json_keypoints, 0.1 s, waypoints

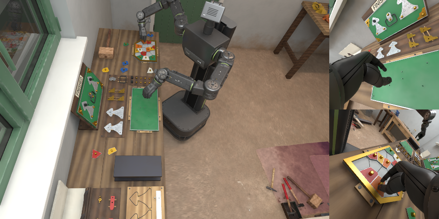R 141 -533 32, 1 2 -100, 45 89 3, 2, tips 12 29 105, 13 50 106, 6 37 54, -9 35 48, -18 35 44. L 577 23 141, 0 0 -100, -98 18 0, 10, tips 13 -24 105, 13 -56 105, 5 -36 62, -8 -34 56, -18 -33 50. Base. Camera 1183 661 1251, -46 -36 -81, -73 67 11
{"right": {"points": [139.6, -535.5, 152.2, 135.8, -542.5, 32.0, 145.7, -522.8, 32.5], "thumb": [12.4, 29.0, 104.9], "index": [13.2, 49.9, 106.1], "middle": [5.8, 37.5, 54.0], "ring": [-8.7, 35.2, 48.2], "little": [-18.2, 34.6, 44.0]}, "left": {"points": [577.2, 22.8, 261.0, 562.2, 25.8, 141.0, 591.5, 20.5, 140.9], "thumb": [13.0, -23.5, 104.6], "index": [12.7, -55.6, 105.4], "middle": [5.2, -36.4, 62.3], "ring": [-8.1, -33.5, 55.7], "little": [-18.3, -32.7, 50.3]}, "base": [0.0, 0.0, 0.000]}

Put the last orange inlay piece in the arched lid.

{"right": {"points": [139.8, -535.4, 152.6, 135.4, -543.8, 32.3, 146.5, -521.6, 32.9], "thumb": [12.2, 26.7, 104.9], "index": [13.2, 50.8, 105.9], "ring": [-8.4, 34.9, 48.4], "little": [-17.4, 33.2, 44.4]}, "left": {"points": [577.1, 22.6, 260.8, 562.3, 25.4, 140.9, 591.9, 20.5, 140.8], "thumb": [12.9, -23.7, 104.6], "index": [12.6, -56.4, 105.2], "middle": [5.1, -36.5, 62.5], "ring": [-8.1, -33.4, 55.7], "little": [-18.2, -32.7, 50.4]}, "base": [-0.3, -0.3, 0.000]}
